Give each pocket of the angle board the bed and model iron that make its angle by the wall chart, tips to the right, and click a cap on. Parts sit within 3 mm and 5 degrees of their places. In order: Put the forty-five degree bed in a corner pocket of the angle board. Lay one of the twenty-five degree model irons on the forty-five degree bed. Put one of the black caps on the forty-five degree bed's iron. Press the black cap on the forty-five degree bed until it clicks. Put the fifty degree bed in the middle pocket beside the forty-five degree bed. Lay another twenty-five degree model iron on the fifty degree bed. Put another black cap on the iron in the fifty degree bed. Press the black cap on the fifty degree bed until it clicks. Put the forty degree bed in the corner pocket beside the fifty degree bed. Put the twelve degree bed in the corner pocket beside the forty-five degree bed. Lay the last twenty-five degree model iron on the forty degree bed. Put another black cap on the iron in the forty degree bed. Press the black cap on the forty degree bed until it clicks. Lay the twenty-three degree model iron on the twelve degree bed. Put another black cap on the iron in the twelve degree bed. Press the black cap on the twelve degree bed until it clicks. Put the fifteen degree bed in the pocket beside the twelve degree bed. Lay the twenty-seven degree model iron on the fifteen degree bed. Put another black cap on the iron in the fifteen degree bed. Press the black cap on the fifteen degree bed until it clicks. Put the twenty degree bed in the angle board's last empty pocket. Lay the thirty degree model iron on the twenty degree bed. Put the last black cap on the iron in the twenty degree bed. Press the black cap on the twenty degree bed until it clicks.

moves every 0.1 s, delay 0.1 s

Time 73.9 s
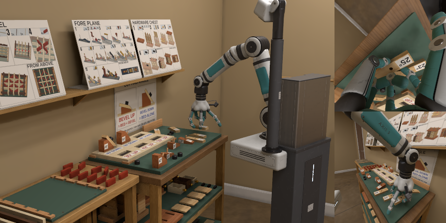C512 R544645824497600496442495419040t500487646i610465631m520529647r479529647l520506593e611530767

R461495470488521505500
R458494470487522504500
R456494471486522503500
R456495472486521502500
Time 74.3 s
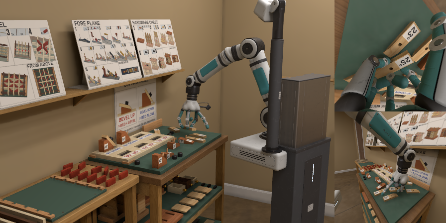C512 R527643811489598482421481442040t500487646i610465631m520529647r479529647l520506593e605532768

R456495473486521502500
R455494474485521501500
R454495475485520500500
R454496476485519499500
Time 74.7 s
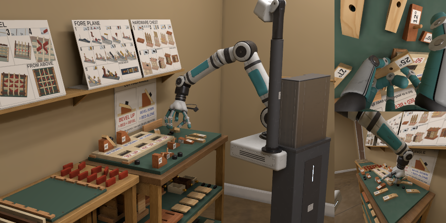C512 R508641799480593468408471474040t500487646i610465631m520529647r479529647l520506593e596536770

R454496476484519499500
R453495476484519498500
R453495477484518497500
R452495478483517497500
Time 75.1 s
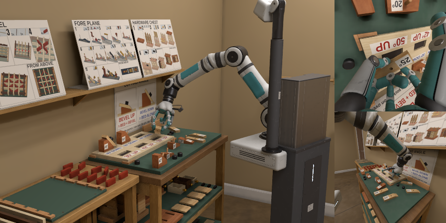C512 R487640788472585455404473507040t500487646i610465631m520529647r479529647l520506593e586543773

R452494480483517497500
R454493482483516496500
R458493484484514497500
R466495487487510497500
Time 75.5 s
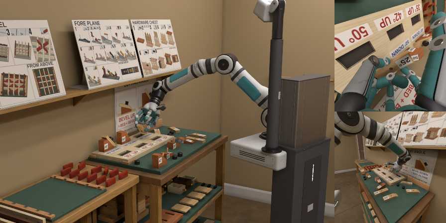C512 R466637779465575443408485536040t500487646i610465631m520529647r479529647l520506593e574553774

R475496491490508498500
R483497493493505499500
R489498495496503500500
R494498497498502500500
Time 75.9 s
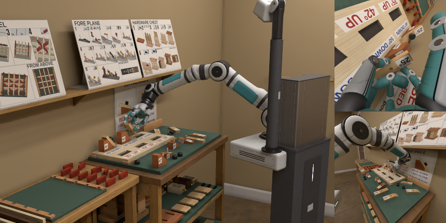C512 R454636774462567437412495548040t500487646i610465631m520529647r479529647l520506593e567561775

R497499499498502500500
hold
R501499500
hold
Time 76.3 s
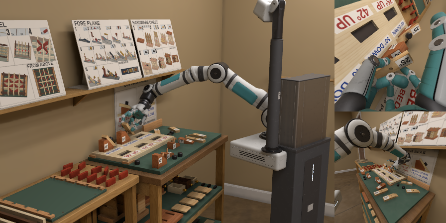C512 R452636773460565436414497550040t500487646i610465631m520529647r479529647l520506593e566563775

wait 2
R501499499
R501499497501500501500
R501500497
R500500497
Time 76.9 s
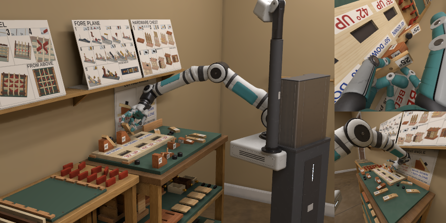C512 R452636772460566436414496550040t500487646i610465631m520529647r479529647l520506593e566562775

R499502497
R500502497
R501500498
hold
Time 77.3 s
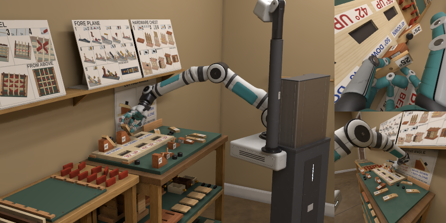C512 R451637771460566436414496550040t500487646i610465631m520529647r479529647l520506593e566562775

R501498500
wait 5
R502498500
hold
hold
hold
R500501497
R498503495
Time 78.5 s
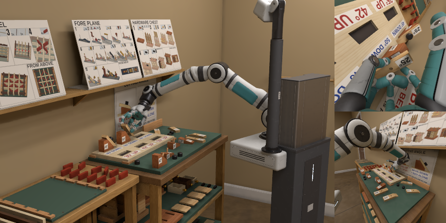C512 R451637771460566436414496550040t500487646i610465631m520529647r479529647l520506593e566562775

R498505493
R498504494
R499503495
R500501497
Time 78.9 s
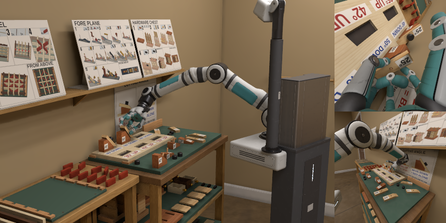C512 R450639769460566436414496550040t500487646i610465631m520529647r479528647l520506593e565563774

R501500499
hold
R501499500
hold
Rt500489500m502502500r498502500
Rt500490498m503504500r497504500
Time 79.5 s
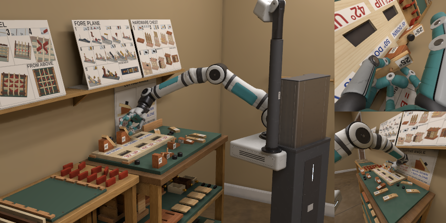C512 R449640768460566436414496550040t500487646i610465631m520529647r479528647l520506593e564564773

Rt500491498m504505500r496505500
Rt500488499m502502500r498503500
Rt500493502r500500499
Rt500496502m499498500r501499500
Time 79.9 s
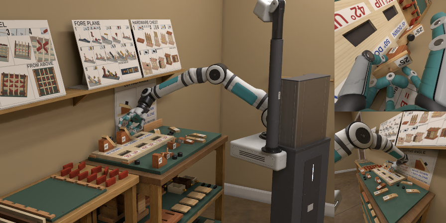C512 R449640768460566436414496550054t500475645i610465631m523533647r476532647l520506593e564564773

Rr501499500
Rm500499500
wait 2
R504495504
R507491508500500499500
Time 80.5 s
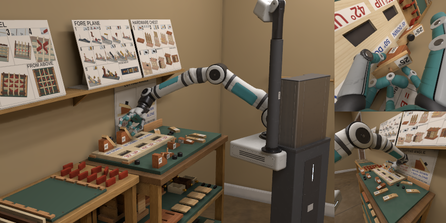C512 R449640768460566436414496550055t500471647i610465631m523531647r477531647l520506593e564564773

R511488507500502497500
R516489502500505495500
R524491494501509491500
R532495487502513487500
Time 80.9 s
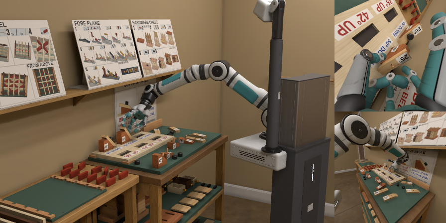C512 R454636770460568438416501555055t500471647i610465631m523531647r477531647l520506593e568560773

R537497480502517484500
R539499476503520483500
R538499472503521482500
R536499470503522482500
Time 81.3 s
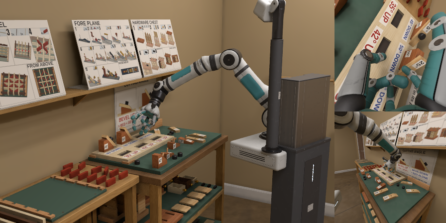C512 R470636762462579451436516575055t500471647i610465631m523531647r477531647l520506593e580545765

R533498467504522483500
R532498465504522484500
R531498463504522484500
R531498462504523485500
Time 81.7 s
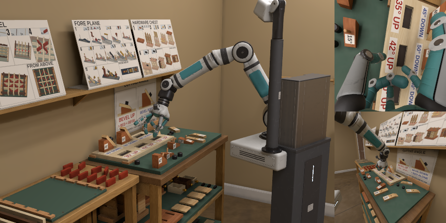C512 R484636748470589467468523592055t500471647i610465631m523531647r477531647l520506593e592535755

R531499461505524486500
R533500461506525487500
R533503460507525489500
R533505461507525491500
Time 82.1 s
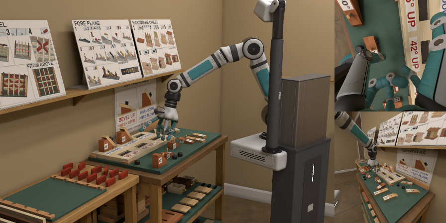C512 R498637732479597484507517598055t500471647i610465631m523531647r477531647l520506593e601531747

R528509464508524493500
R521513468508522494500
R514515473507518495500
R510515479506515497500
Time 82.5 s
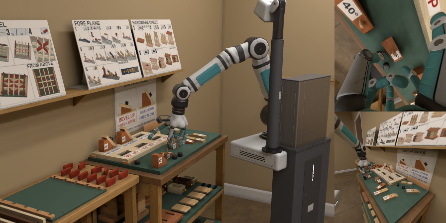C512 R508641718486599502540504592055t500471647i610465631m523531647r477531647l520506593e604530740

R507513487504510498500
R504510493502505499500
R502505498
hold
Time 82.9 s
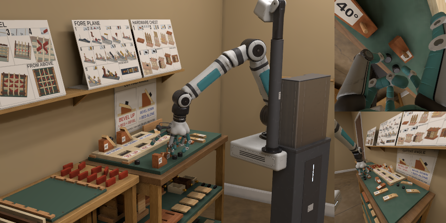C512 R511647713489599509551497586055t500471647i610465631m523531647r477531647l520506593e600532736

hold
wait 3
R500500501
hold
hold
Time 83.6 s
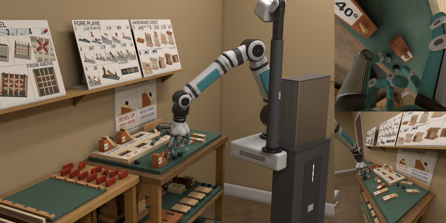C512 R510647713489599509551498586055t500471647i610465631m523531647r477531647l520506593e600532736

R501499500
hold
Rm496494501r504494501
hold
Rm496494501r504494501
Rm496494501r504494501
Rm495494500r505494500
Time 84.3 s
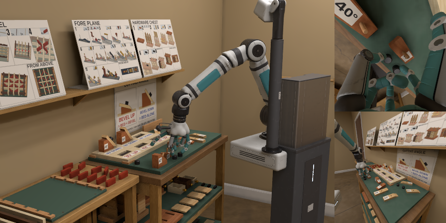C512 R510647713489599509551498586047t500471647i610465631m519526648r480526648l520506593e600532736

Rm495493500r506493500
Rm494492498r506492498
Rm495493498r505493498
hold
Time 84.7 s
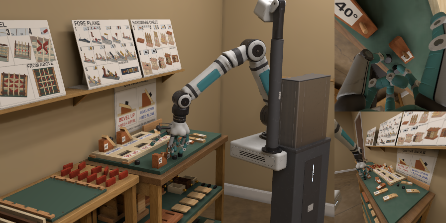C512 R510647713489599509551498586035t500471647i610465631m514519648r486519648l520506593e600532736

hold
R500502500499501499500m499499500
R499505499498501497500
R499508500497500496500
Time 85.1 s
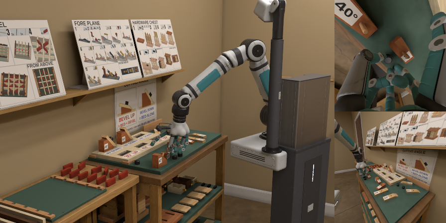C512 R510647713490599508551498586028t500471647i610465631m511515646r489515647l520506593e600532736

R499509500497500495500
R499507499498500496500
R499505498499500498500
hold
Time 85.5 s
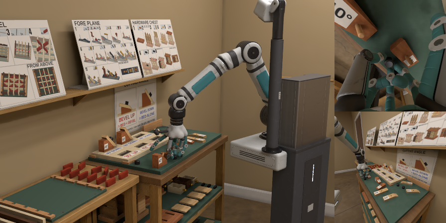C512 R510651712497600505551497586027t500471647i610465631m511515647r489515647l520506593e595534735

R501500500
R501499500
hold
Rt500510500
Rt500512500
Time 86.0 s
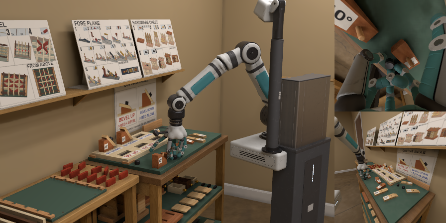C512 R509652712497600505551497586027t500471647i610465631m511515647r489515647l520506593e594535735

Rt500511500
hold
Rt500507499
Rt500509498
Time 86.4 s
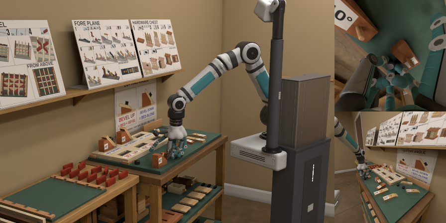C512 R509652712497600505551497586021t500481648i610465631m511515647r489515647l520506593e594535735

Rt500510497m500498499r501498500
Rt500510495m500496498r501497499
Rt500508494m500494497r502494498
Rt500507493m500492496r502492496
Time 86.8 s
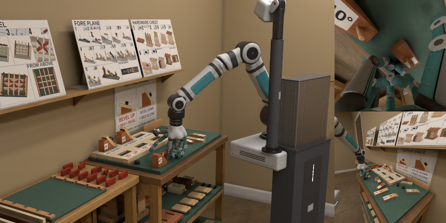C512 R509652712497600505551498586021t500485647i610465631m511517647r489517648l520506593e594535735

hold
hold
hold
R501496500501500501500
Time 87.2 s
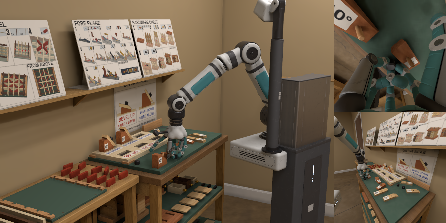C512 R509652712497600505551497586020t500484645i610465631m512515646r489516647l520506593e594535735

R501492500501500503500
R502489500502500505500
R502487500503500505500
R501488500503500505500
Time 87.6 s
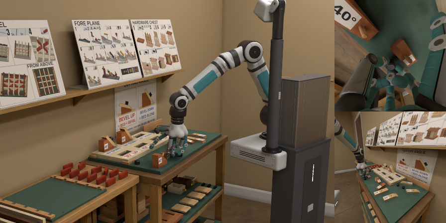C512 R510649712492599507551498586020t500484645i610465631m512515646r489516647l520506593e597533735

R501491500502500504500
R501494500
R501496500501500501500
hold
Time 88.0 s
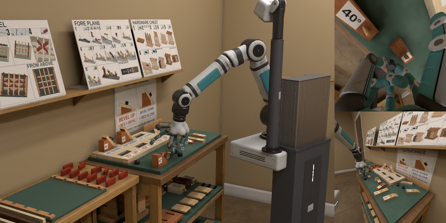C512 R510646712488599510551498586020t500484645i610465631m512515646r489516647l520506593e600532735

hold
hold
R500494506499497501500
R500488512497493501500
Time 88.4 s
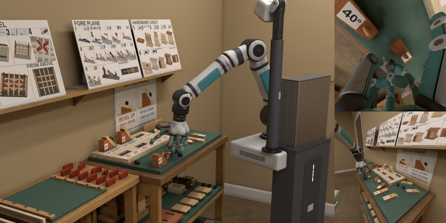C512 R509645712487599510551498586020t500484645i610465631m512515646r489516647l520506593e601532735

R499483518495488502500
R496482523494485504500
R487484529493481505500
R477488534492478507500
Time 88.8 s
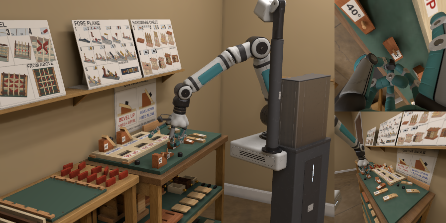C512 R507638720482598500534506594020t500484645i610465631m512515646r489516647l520506593e606529740

R470493537492477508500
R466496537493477510500
R465497537494477511500
R465497537494476512500
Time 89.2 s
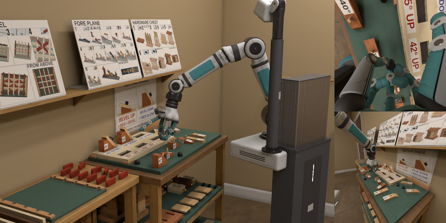C512 R494636735474595481500520598020t500484645i610465631m512515646r489516647l520506593e603530746

R465498537495476514500
R464499538495477516500
R464500538495477517500
R463500539496477518500
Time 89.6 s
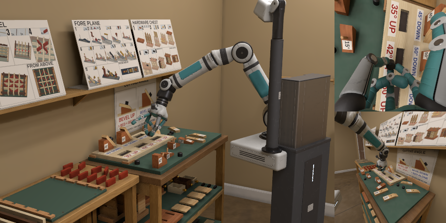C512 R478635750465586463462524590020t500484645i610465631m512515646r489516647l520506593e591536754

R462501539497478520500
R463501537497479521500
R467501534497482519500
R474501527498486516500
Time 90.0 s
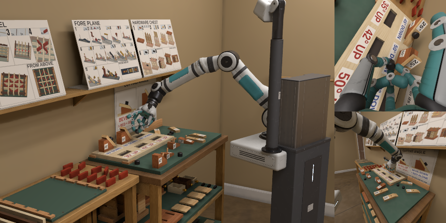C512 R461636766458573446431513571020t500484645i610465631m512515646r489516647l520506593e577547766

R481501520499490513500
R487500513499493510500
R492500508499496506500
R495500504500498504500
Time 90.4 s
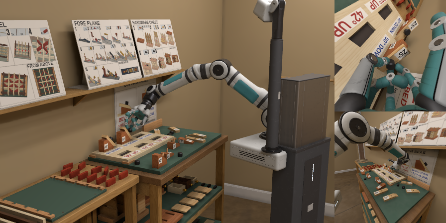C512 R452636773455564438420502560020t500484645i610465631m512515646r489516647l520506593e569558774

R498500502
R500499500500500501500
R501498500
hold
hold
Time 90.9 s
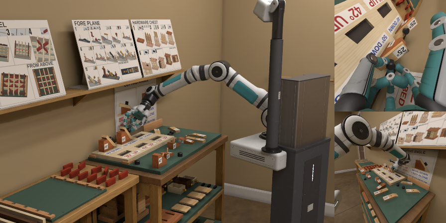C512 R451637774454563437420500559020t500484645i610465631m512515646r489516647l520506593e568560775

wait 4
R502498499
hold
hold
hold
R501499499500500501500
R501500498
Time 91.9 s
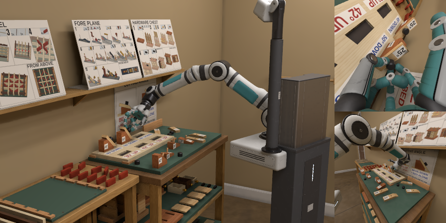C512 R451636774454563438420500559020t500484645i610465631m512515646r489516647l520506593e568560775

R501501497
R501501497
R500501497
R499502497
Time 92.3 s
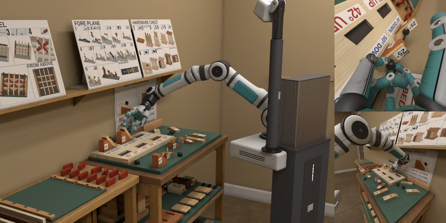C512 R451637773453563437420499559020t500484645i610465631m512515646r489516647l520506593e568560775

R499503496
R500502497
hold
hold
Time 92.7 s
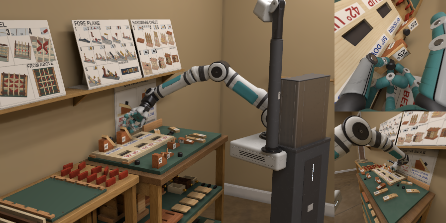C512 R450638772453563438420499559020t500484645i610465631m512515646r489516647l520506593e567561774

Rt500491498m504506500r496506500
hold
Rt500491497m504506499r496506499
Rt500487499m502503500r498503500
